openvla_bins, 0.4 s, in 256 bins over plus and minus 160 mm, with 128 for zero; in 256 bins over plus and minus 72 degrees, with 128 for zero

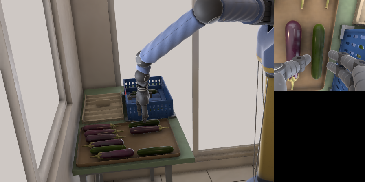R 36 138 1857, 3 82 57, -17 -55 82, 38, tips 0 -31 176, 15 29 178, -15 29 178. Base. Camera 1765, -7 -92 -38

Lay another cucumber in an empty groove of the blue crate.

130 152 141 128 128 127 63 128 128 128 128 128 128 128 128 128 128 128 128
